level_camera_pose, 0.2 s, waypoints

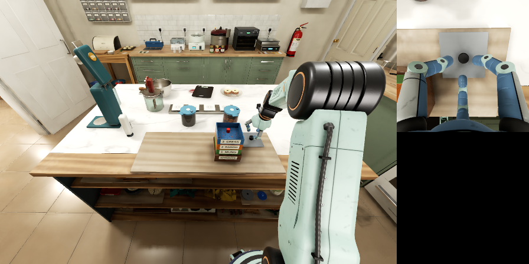R 309 542 599, 0 95 30, 86 16 -49, 40, tips 0 -28 146, 24 14 147, -24 14 147. Base. Camera 629, 0 67 74, 100 0 0
R577636400500595530586516451040t500500500i500500500m500500500 B500500500

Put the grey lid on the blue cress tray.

R578637400500595530586516451040
